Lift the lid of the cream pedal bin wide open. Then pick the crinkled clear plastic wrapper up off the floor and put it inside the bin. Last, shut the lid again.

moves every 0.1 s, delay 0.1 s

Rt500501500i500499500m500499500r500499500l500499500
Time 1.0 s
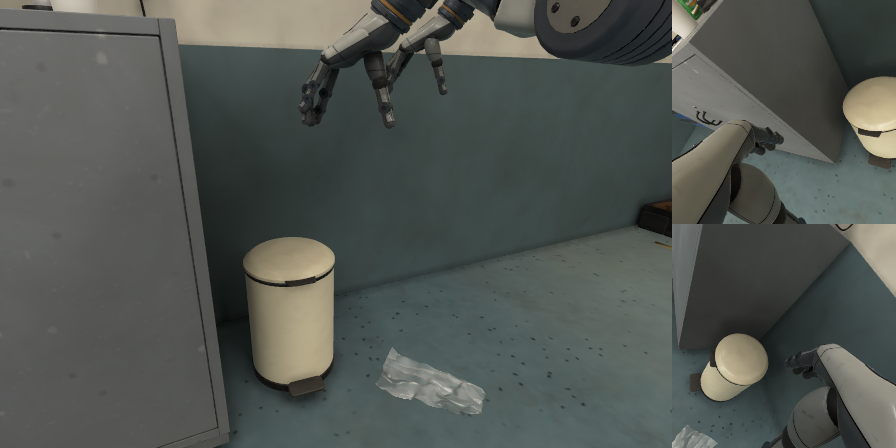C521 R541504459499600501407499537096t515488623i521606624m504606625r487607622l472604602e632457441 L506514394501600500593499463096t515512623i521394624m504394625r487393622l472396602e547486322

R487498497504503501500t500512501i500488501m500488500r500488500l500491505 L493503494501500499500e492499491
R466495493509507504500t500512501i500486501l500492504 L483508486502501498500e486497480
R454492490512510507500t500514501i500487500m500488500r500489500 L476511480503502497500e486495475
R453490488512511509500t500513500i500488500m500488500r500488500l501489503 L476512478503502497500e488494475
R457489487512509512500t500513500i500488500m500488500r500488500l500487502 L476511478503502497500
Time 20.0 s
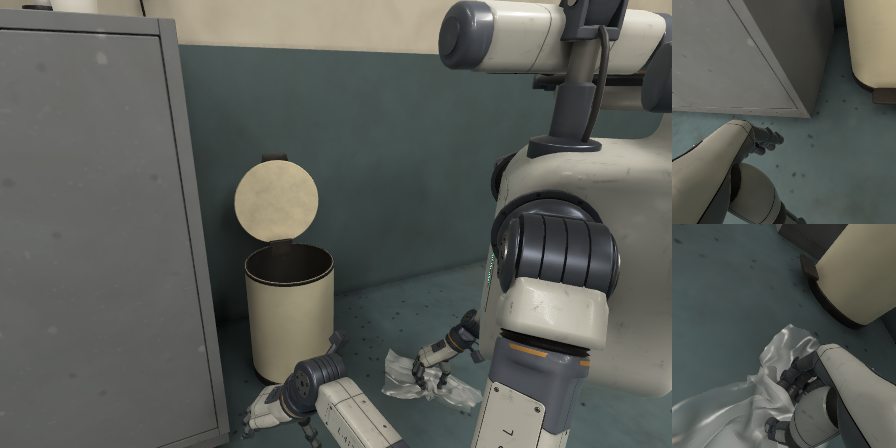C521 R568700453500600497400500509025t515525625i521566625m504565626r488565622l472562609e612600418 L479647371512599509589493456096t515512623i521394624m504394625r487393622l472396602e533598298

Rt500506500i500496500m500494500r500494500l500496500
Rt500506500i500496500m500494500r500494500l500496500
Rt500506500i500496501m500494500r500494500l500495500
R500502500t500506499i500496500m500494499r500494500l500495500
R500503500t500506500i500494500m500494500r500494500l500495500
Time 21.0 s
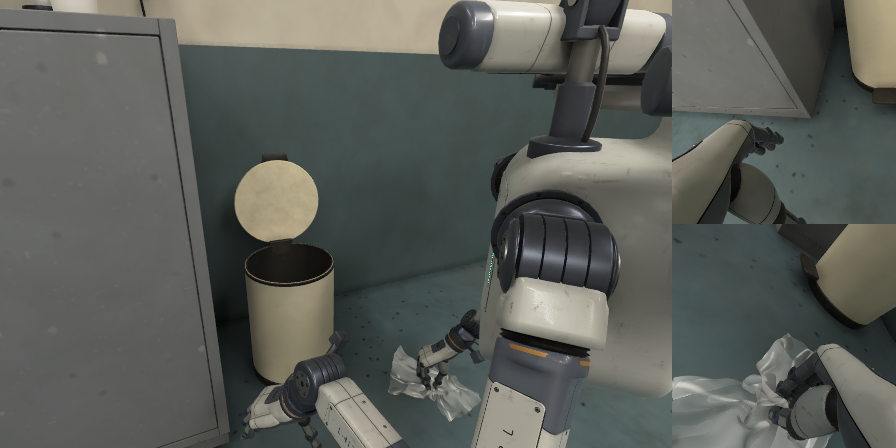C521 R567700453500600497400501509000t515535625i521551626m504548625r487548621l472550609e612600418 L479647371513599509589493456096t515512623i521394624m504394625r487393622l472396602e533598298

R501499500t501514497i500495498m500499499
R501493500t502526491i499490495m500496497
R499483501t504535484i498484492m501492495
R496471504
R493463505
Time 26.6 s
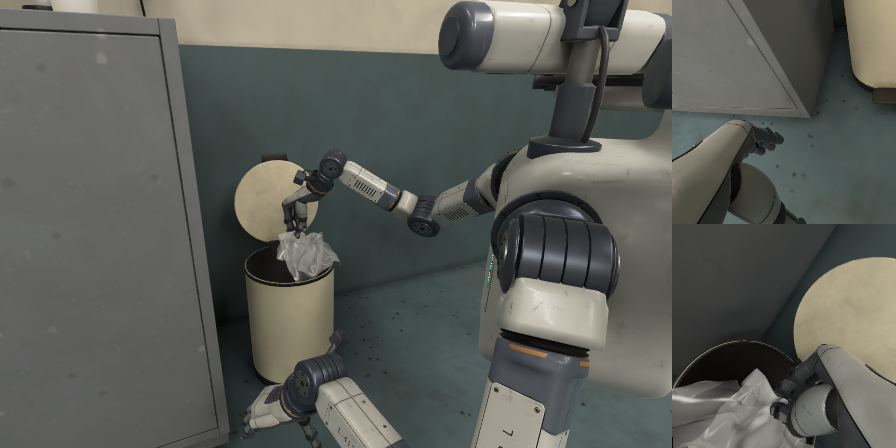C521 R471600481494599491422501562000t516540624i522552626m505549625r487547621l472549609e555578460 L479647371512599509589493456096t515512623i521394624m504394625r487393622l472396602e533598298

R489552501501505502500
R493550499
R495549499
R496549499
R496550499
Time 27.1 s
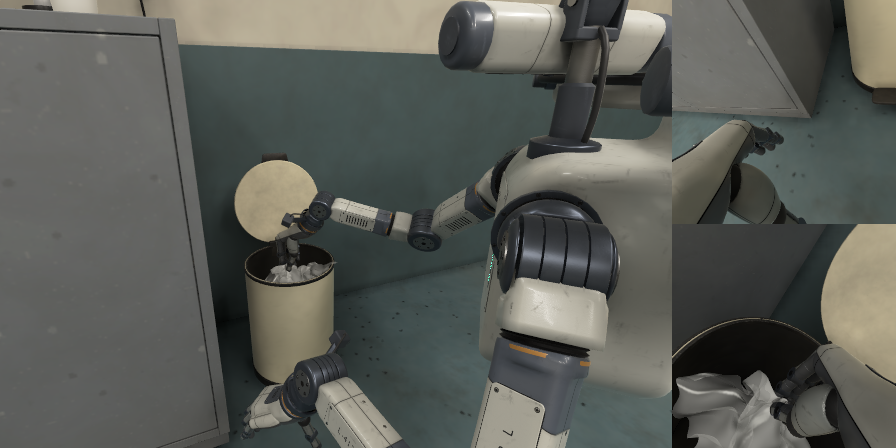C521 R466624482493599492425500566000t516540624i522552626m505549625r487547621l472549609e555583454 L479647371512599509589493456096t515512623i521394624m504394625r487393622l472396602e533598298

R497548499
R498548499500500500500
R499544499
R499527499
hold
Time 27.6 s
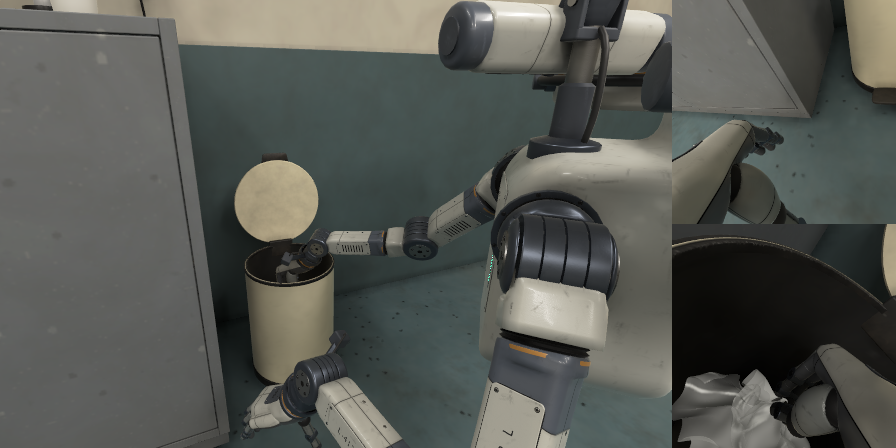C521 R465649482493599491425500566000t516540624i522552626m505549625r487547621l472549609e550586447 L479647371513599509589493456096t515512623i521394624m504394625r487393622l472396602e533598298

R500501499
hold
hold
hold
hold
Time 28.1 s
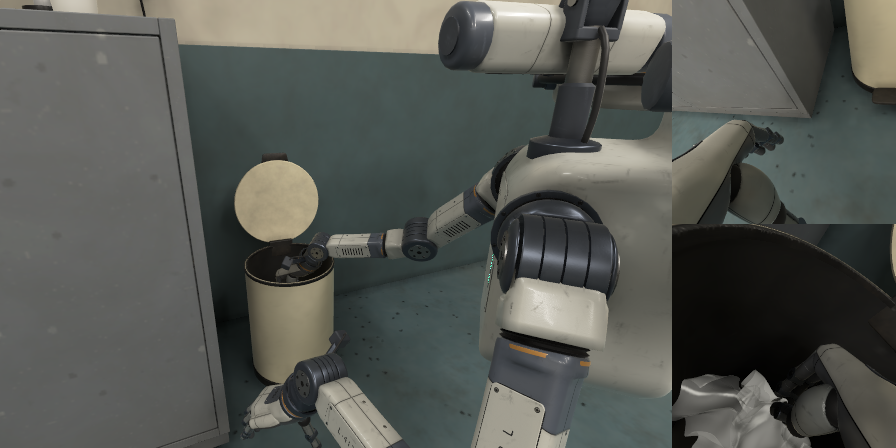C521 R465649481493599491425500566000t516540624i522552626m505549625r487547621l472549609e550586447 L479647371513599509589493456096t515512623i521394624m504394625r487393622l472396602e533598298

hold
hold
hold
hold
hold
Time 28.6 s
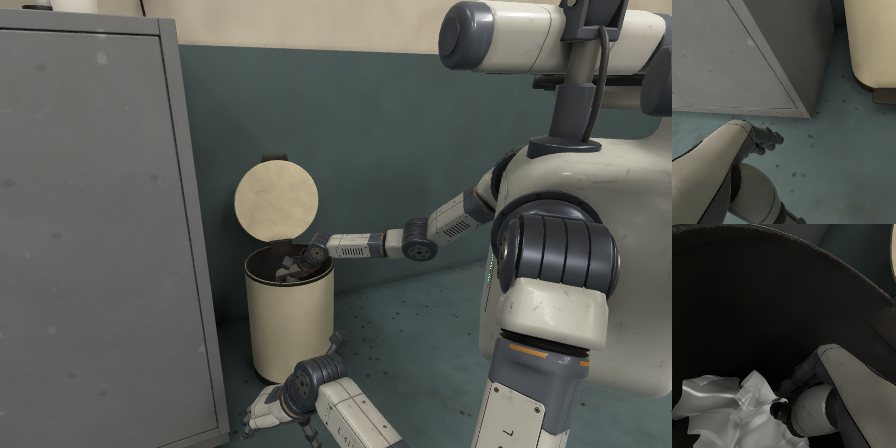C521 R465649481493599491425500566000t516540624i522552626m505549625r487547621l472549609e550586447 L479647371513599509589493456096t515512623i521394624m504394625r487393622l472396602e533598298

hold
hold
hold
hold
hold
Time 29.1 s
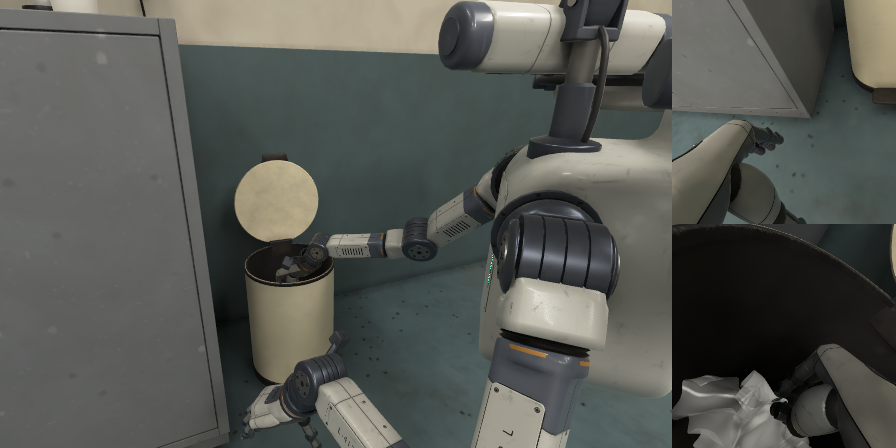C521 R465649481493599491425500566000t516540624i522552626m505549625r487547621l472549609e550586447 L479647371513599509589493456096t515512623i521394624m504394625r487393622l472396602e533598298

hold
hold
hold
hold
hold
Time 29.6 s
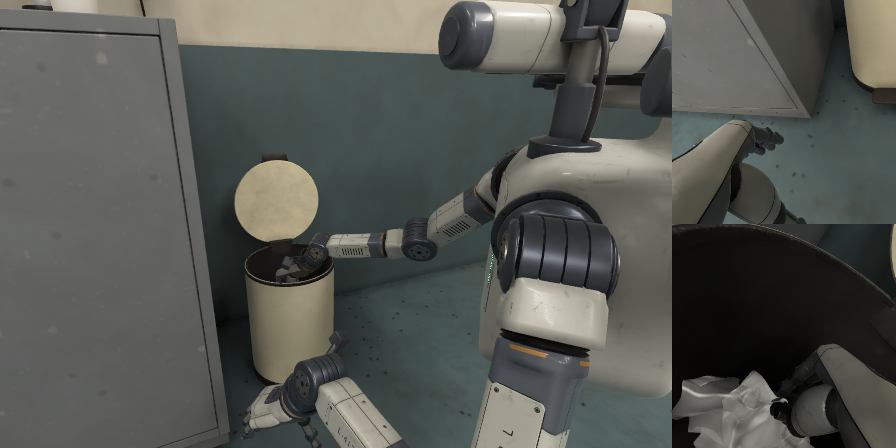C521 R465649481493599491425500566000t516540624i522552626m505549625r487547621l472549609e550586447 L479647371513599509589493456096t515512623i521394624m504394625r487393622l472396602e533598298

hold
hold
hold
hold
hold
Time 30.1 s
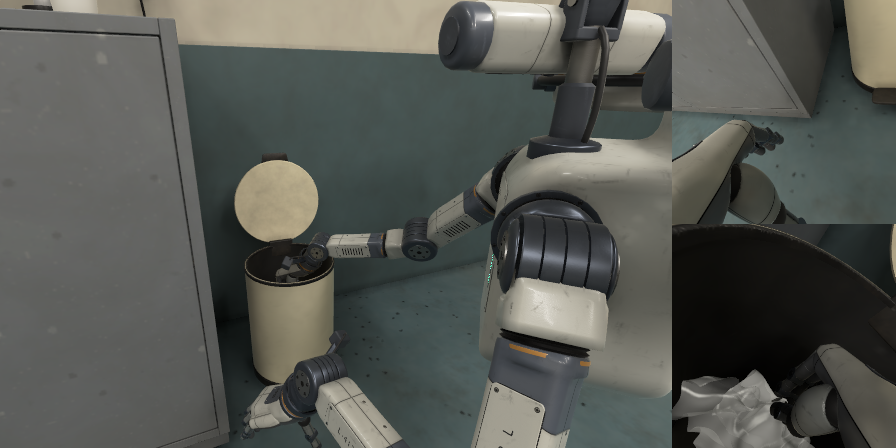C521 R465649481493599491425500566000t516540624i522552626m505549625r487547621l472549609e550586447 L479647371513599509589493456096t515512623i521394624m504394625r487393622l472396602e533598298

R500498500t503527487i498484493m499493496r500502501l500501501
R500496501t501510495i499500498m499506499r499512502l498509502
R500492501t500486500i500515500m499521500r499522501l499520501
R500487500t499476501i500523500m500526502r500523501l500523500
R500472500t499474502i500521500m500519501r501514499
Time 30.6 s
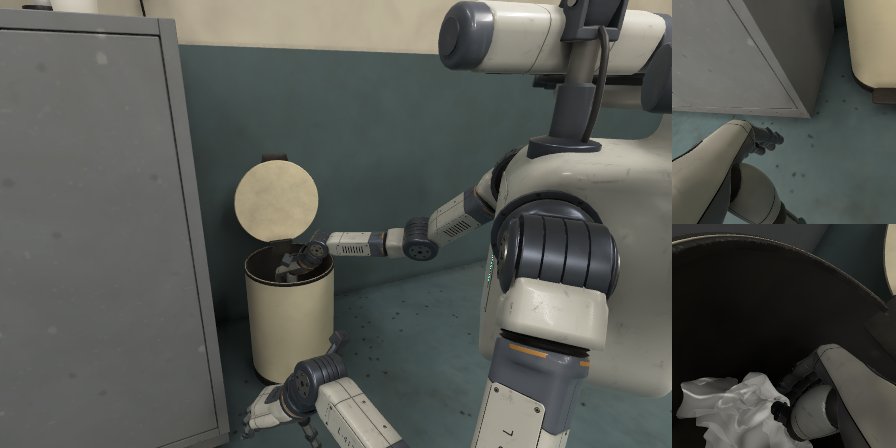C521 R465646481492599492425500566021t515530624i521566626m504567626r487568623l471568611e551586448 L479647371513599509589493456096t515512623i521394624m504394625r487393622l472396602e533598298

R500457499t500487500m500509499r501508498l501508499
R501450499t500496500i500503500m500503499r500505499l501506499
R502450499l501504499
R503449499r500502500e502489514
R503449498
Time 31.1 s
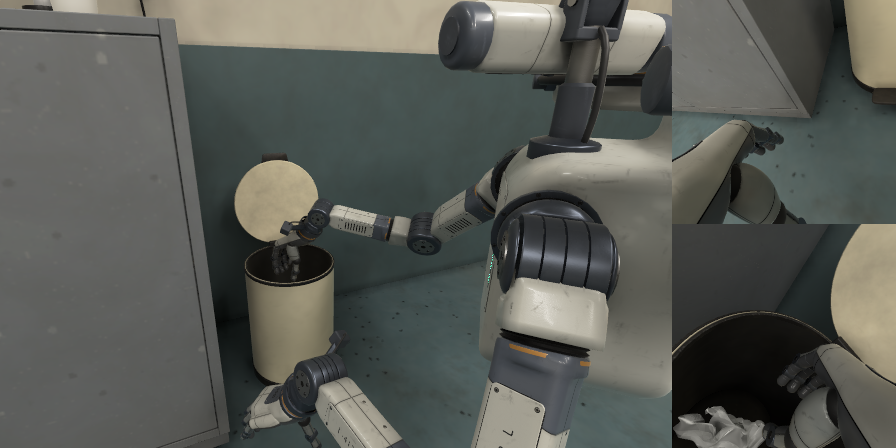C521 R466620481492599492425499566045t515517625i521576626m504576625r487577622l472579609e554584454 L479647371513599509589493456096t515512623i521394624m504394625r487393622l472396602e533598298

R504449497
R504449497
R505450497
R505453497
R503472498
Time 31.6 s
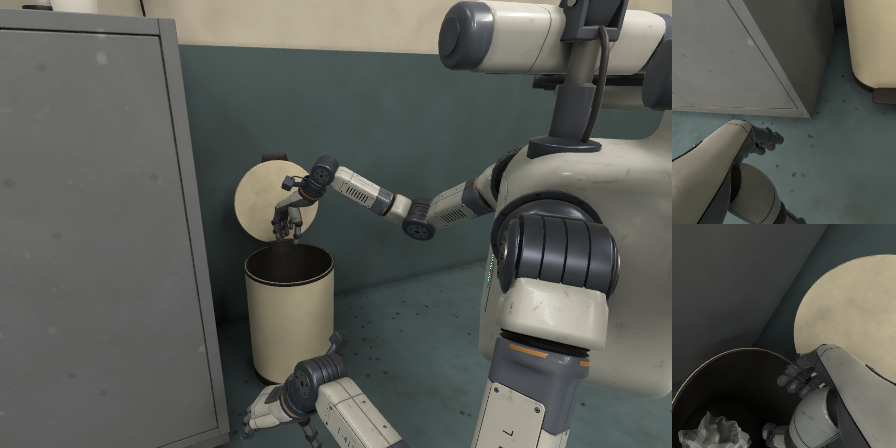C521 R468595479492599492425499566045t515517625i521576626m504577625r487577622l472579609e552578458 L479647371513599509589493456096t515512623i521394624m504394625r487393622l472396602e533598298

R501490499
R500500500
hold
hold
hold
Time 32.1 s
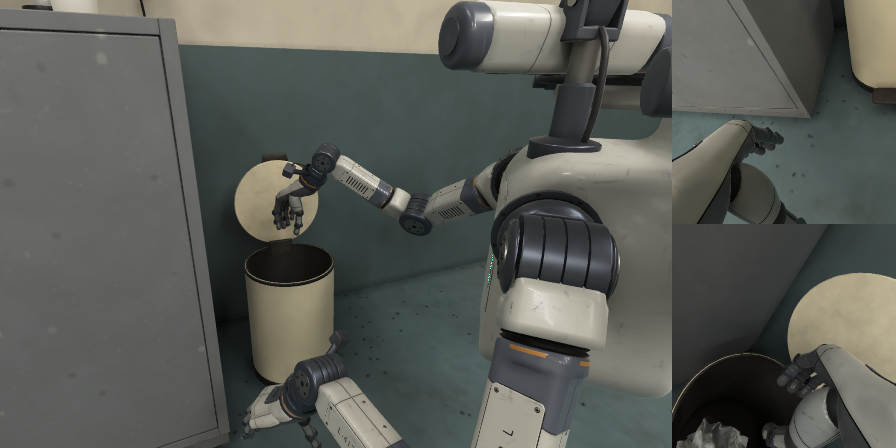C521 R469591479492599491425500566045t515517625i521576626m504577625r487577622l472579609e551575459 L479647371513599509589493456096t515512623i521394624m504394625r487393622l472396602e533598298

hold
hold
hold
hold
hold
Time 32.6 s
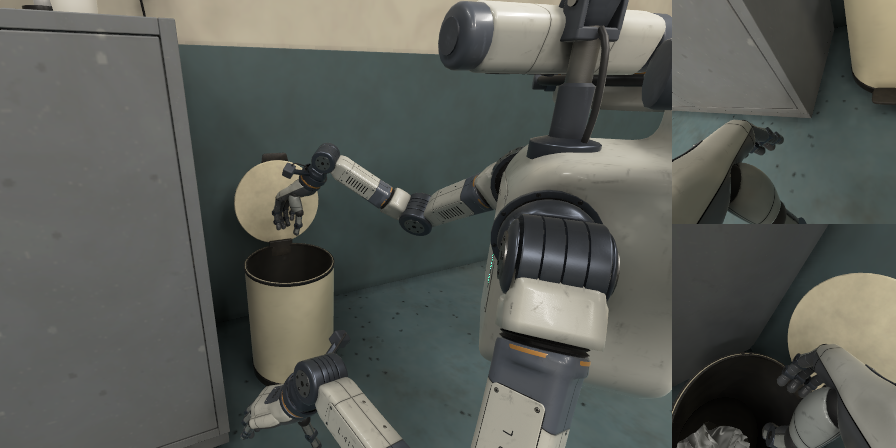C521 R469591479492599491425500566045t515517625i521576626m504577625r487577622l472579609e551575459 L479647371513599509589493456096t515512623i521394624m504394625r487393622l472396602e533598298

hold
hold
hold
hold
hold
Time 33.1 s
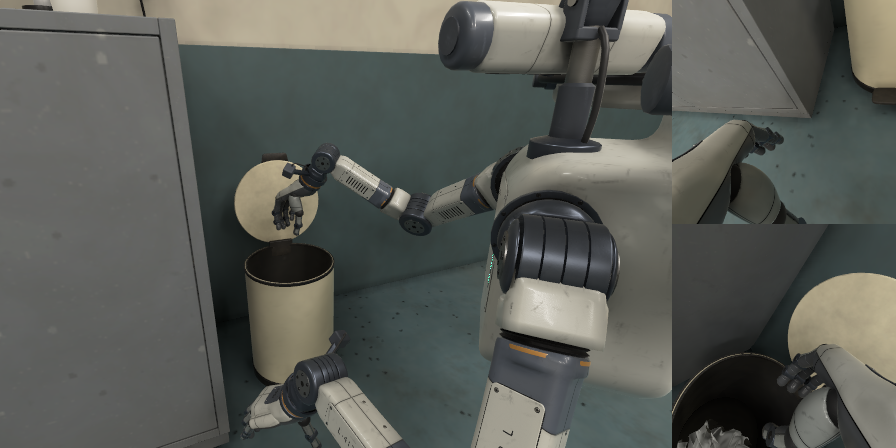C521 R469591479492599491425500566045t515517625i521576626m504577625r487577622l472579609e551575459 L479647371513599509589493456096t515512623i521394624m504394625r487393622l472396602e533598298

hold
hold
hold
hold
hold
hold
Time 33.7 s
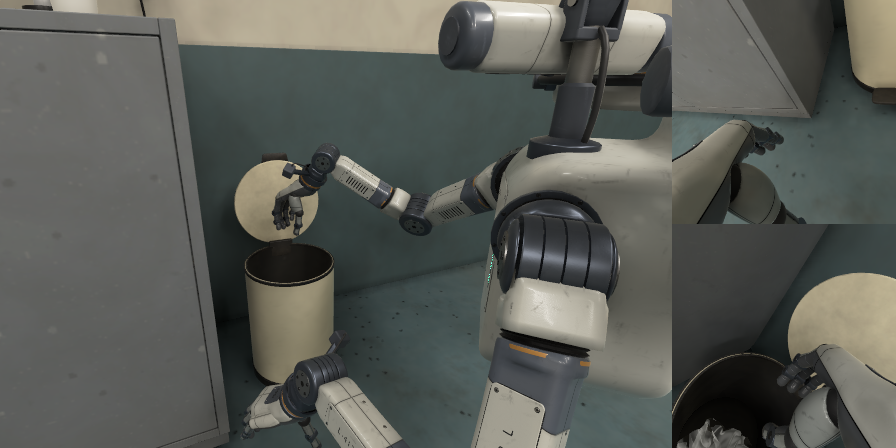C521 R469591479492599491425500566045t515517625i521576626m504577625r487577622l472579609e551575459 L479647371513599509589493456096t515512623i521394624m504394625r487393622l472396602e533598298

hold
hold
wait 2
R499479503502502504500
R498457507505504507500
R497449510506506508500
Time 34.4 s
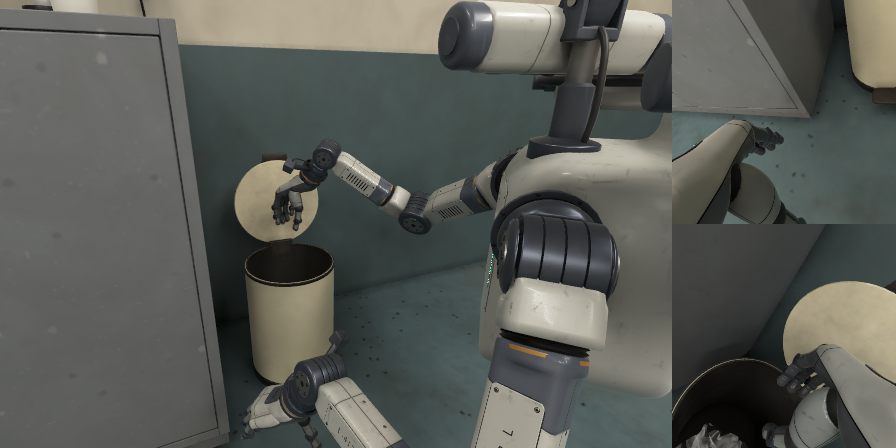C521 R469584480488599494426495567045t515517625i521576626m504577625r487577622l472579609e550574460 L479647371513599509589493456096t515512623i521394624m504394625r487393622l472396602e533598298

R496450511506506508500
R496450512505506508500
R495451514505506507500
R494453516505505507500
R492455519504505507500
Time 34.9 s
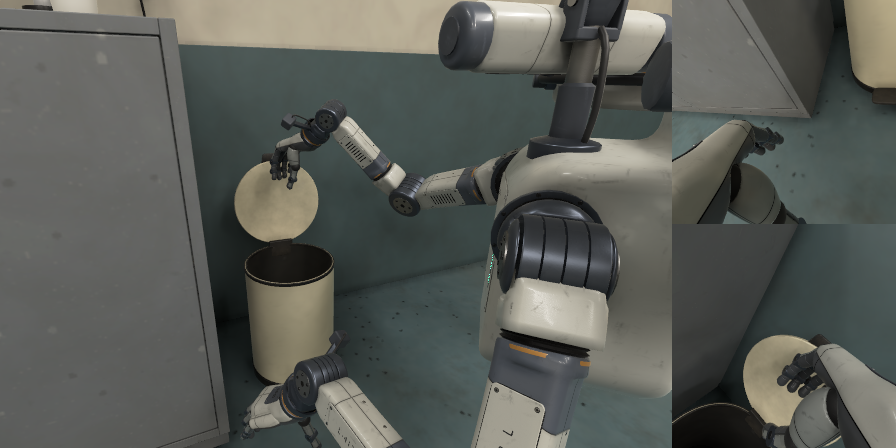C521 R466557487475597506436478574045t515517625i521576626m504577625r487577622l472579609e545564462 L479647371513599509589493456096t515512623i521394624m504394625r487393622l472396602e533598298

R491457523503506507500
R490459527502507506500
R488466532502507506500
R486476537501507506500
R486499536499508506500
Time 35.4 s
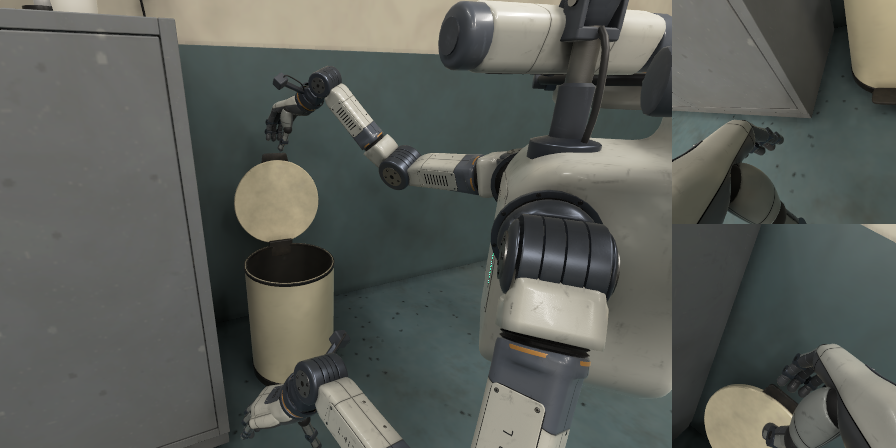C521 R460536502465593514448469579045t515517625i521576626m504577625r487577622l472579609e538547462 L479647371512599509589493456096t515512623i521394624m504394625r487393622l472396602e533598298

R489520530499508506500
R494533518500505505500
R499537505
R501531497
R503523492e511521504
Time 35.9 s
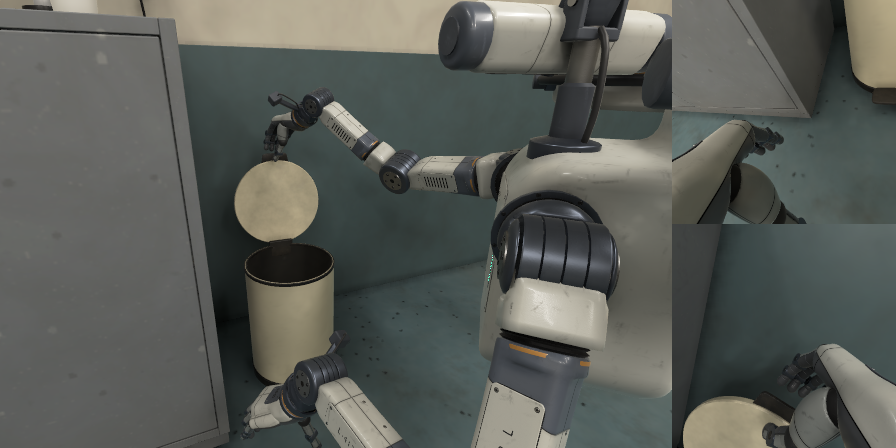C521 R456548512459590516457466584045t515517625i521576626m504577625r487577622l472579609e539550462 L479647371513599509589493456096t515512623i521394624m504394625r487393622l472396602e533598298

R507514481505500502500e516528504
R511509469511499505500
R514509459513498506500
R516513454512497506500
R516518454512496506500i500499499
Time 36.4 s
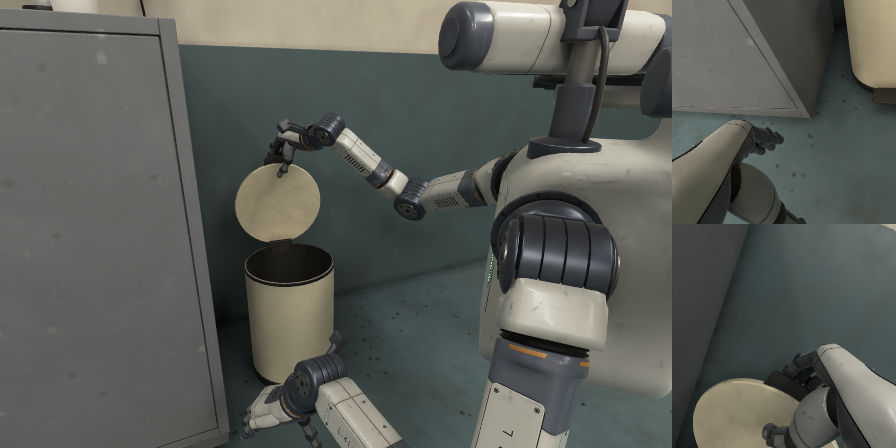C521 R461554498452583529459450576045t515517625i521577626m504577625r487577622l472579609e548567463 L479647371513599509589493456096t515512623i521394624m504394625r487393622l472396602e533598298

R516521457511497506500
R515524457511497506500
R514526458511497505500m500499500
R514529460510497505500e526523489
R513531462510497505500
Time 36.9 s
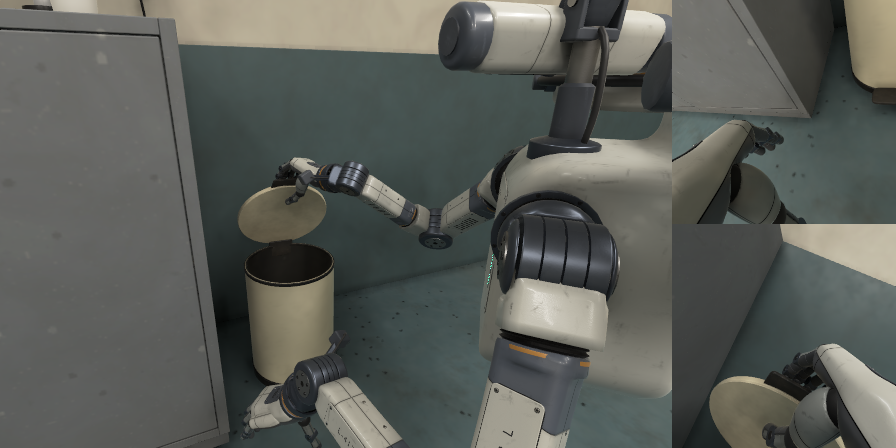C521 R469566475442569543462430561045t515517625i521576625m504577625r487577622l472579609e562584458 L479647371513599509589493456096t515512623i521394624m504394625r487393622l472396602e533598298

R512534464511497504500
R512537466511497504500
R510539471511497505500
R509543474511497505500e522512488
R508544477511497504500
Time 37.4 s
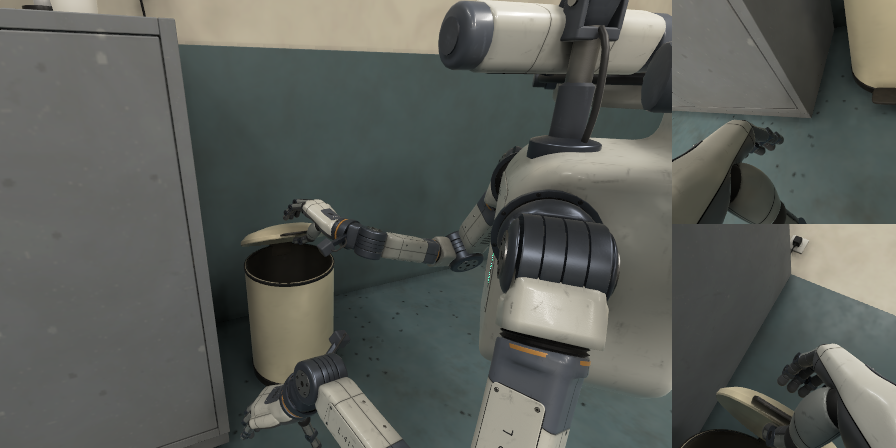C521 R475585457434554552466416543044t515517625i521576625m504576625r487577622l472579609e576595450 L479647371513599509589493456096t515512623i521394624m504394625r487393622l472396602e533598298

R507543481510497504500t500501500
R505540486509498503500
R503533492508499502500
R501525496506499502500
R500518499504500501500
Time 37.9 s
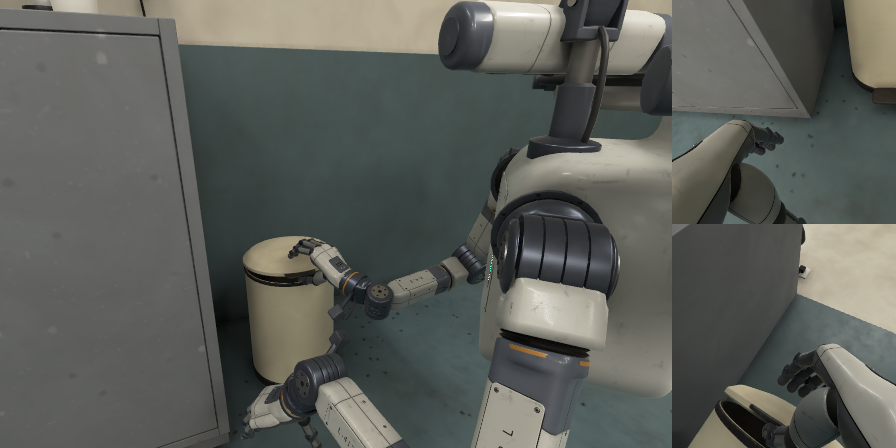C521 R478606449429540558470408526044t515517625i521576625m504576625r487577622l472579609e581599444 L479647371513599509589493456096t515512623i521394624m504394625r487393622l472396602e533598298

R500513500502500501500
R500510500
R500506500
hold
hold
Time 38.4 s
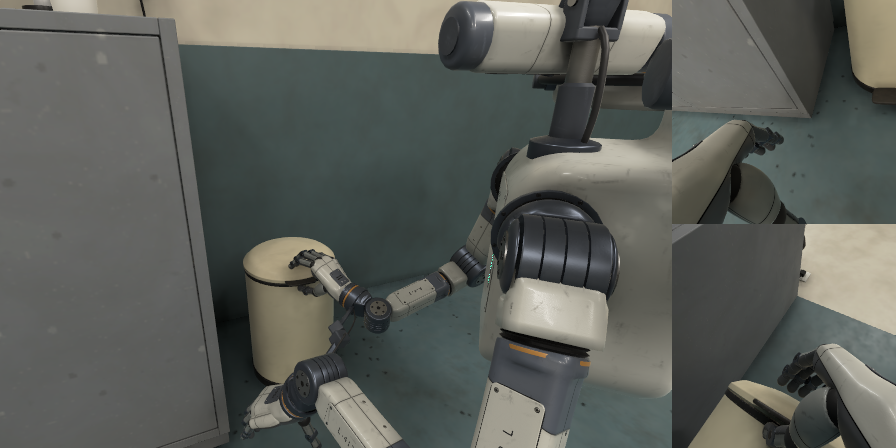C521 R478611449428537558471407524044t515517625i521576625m504576625r487577622l472579609e580600442 L479647371512599509589493456096t515512623i521394624m504394625r487393622l472396602e533598298

R508501494t500494500i500506501m500506500r500506500l500506500
R518502486t500487500i500513501m500513500r500513500l500513499
R525500477501498500500
R528495470502496501500e519499500
R529489468501495502500
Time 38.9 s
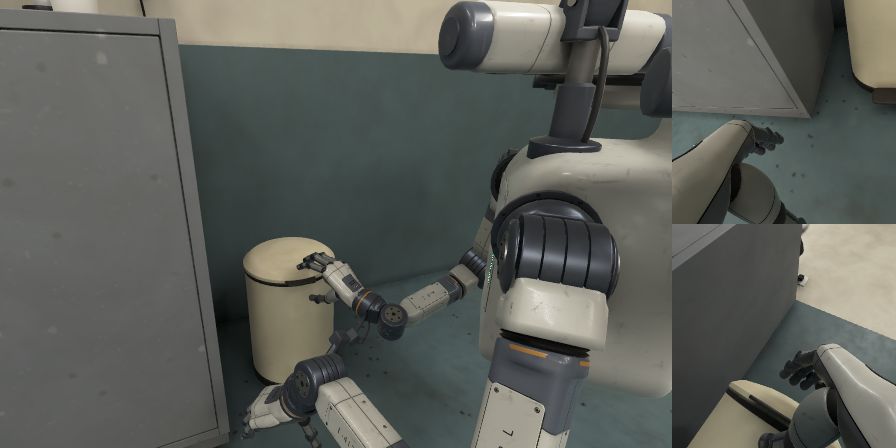C521 R487611440426537557471407522068t515505625i521589626m504589625r487590622l472592608e588600441 L479647371513599509589493456096t515512623i521394624m504394625r487393622l472396602e533598298

R529484469501495502500
R528479470501495502500
R523477474501495501500
R514484485501497501500
R505494495
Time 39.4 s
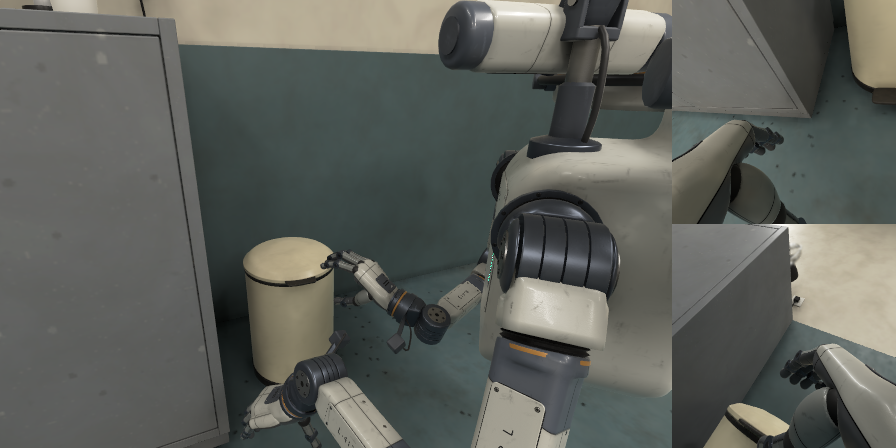C521 R500601426421534551471406518070t515504625i521589626m504589625r487590622l472592608e596599441 L479647371513599509589493456096t515512623i521394624m504394625r487393622l472396602e533598298

hold
hold
hold
hold
hold
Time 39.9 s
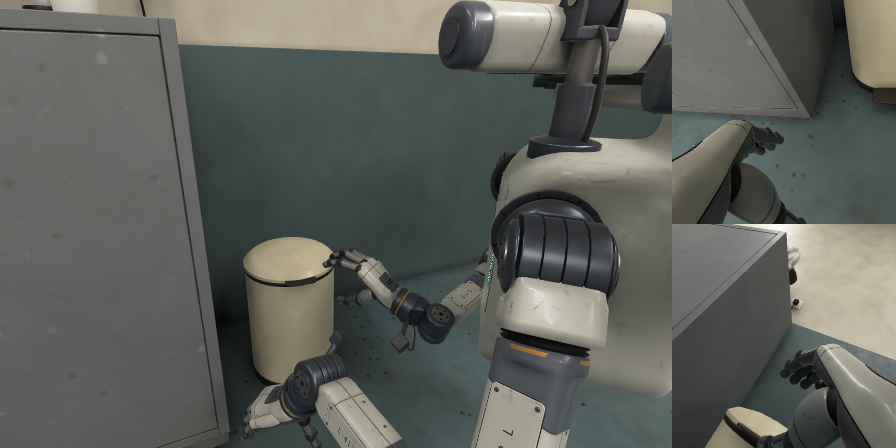C521 R500601425421533551472406518070t515504625i521589626m504589625r487590622l472592608e597599441 L479647371513599509589493456096t515512623i521394624m504394625r487393622l472396602e533598298

hold
hold
hold
hold
hold
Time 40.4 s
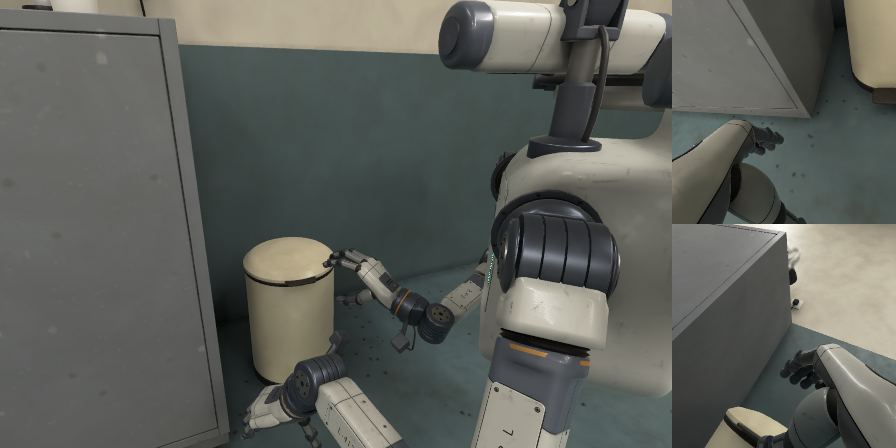C521 R500601425421533551472406518070t515504625i521589626m504589625r487590622l472592608e597599441 L479647371513599509589493456096t515512623i521394624m504394625r487393622l472396602e533598298

done
